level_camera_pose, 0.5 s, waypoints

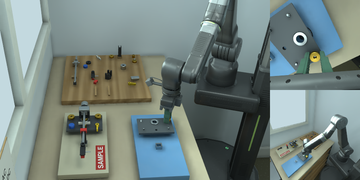R 160 821 1047, 0 100 1, 34 -1 94, 23. Base. Camera 888, 2 55 83, 100 -4 0
R540705512500600501534499594023 B500500500

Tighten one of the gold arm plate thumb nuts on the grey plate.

R540705512500600501534499594034
